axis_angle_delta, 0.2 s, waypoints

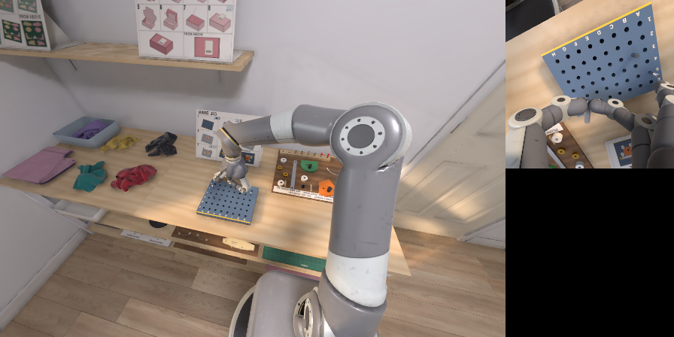R 463 347 143, 0 1 -100, 44 90 0, 2, tips 0 -16 158, 30 105 171, 0 10 160, -30 106 171. Base. Camera 19 174 758, 67 15 -72, 21 -98 0

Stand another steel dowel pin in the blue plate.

position: 0.4 -0.6 0.1; rotation: 0.00 0.00 -1.00 12.0; gripper: 0.0; thumb: 0.0 0.2 -0.1; index: 0.0 0.1 0.0; middle: 0.0 -0.4 -0.2; ring: 0.0 0.1 0.0
base: 0.0 0.0 0.0
